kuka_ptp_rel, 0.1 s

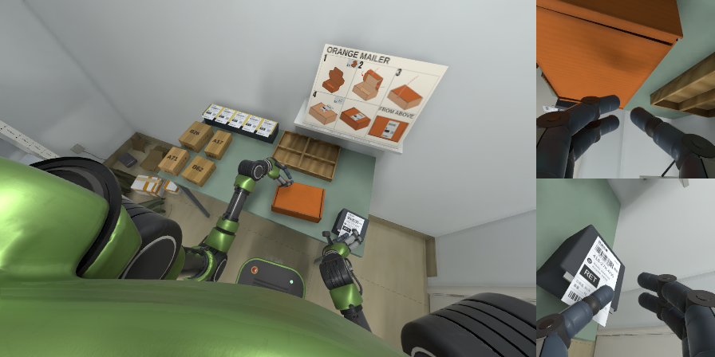R joints -32 -44 134 -25 -65 84, 343 -249 960, 78 -53 -33, 6 -46 88, 24, tips 0 -21 146, 12 21 147, -12 20 147. L joints -7 -3 110 24 -55 -150, 527 37 959, 11 -69 -71, 98 18 -2, 10, tips 0 13 144, 12 -14 145, -12 -13 145. Torso joints 690. Base. Camera 95 18 1680, 49 14 -86, 27 -96 0

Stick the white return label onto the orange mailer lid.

R: PTP_REL {A1 -6.65, A2 -1.34, A3 -1.65, A4 -4.07, A5 -1.82, A6 4.02}
R: GRIP(23.5)
L: PTP_REL {A1 0.01, A2 -0.03, A3 0.05, A4 0.01, A5 -0.01, A6 -0.01}
L: GRIP(13.1)
L: SET_thumb({thumb_x 0.0, thumb_y 7.2, thumb_z 2.9})
L: SET_index({index_x 0.0, index_y -4.9, index_z 2.4})
L: SET_middle({middle_x 0.0, middle_y -5.4, middle_z 2.4})
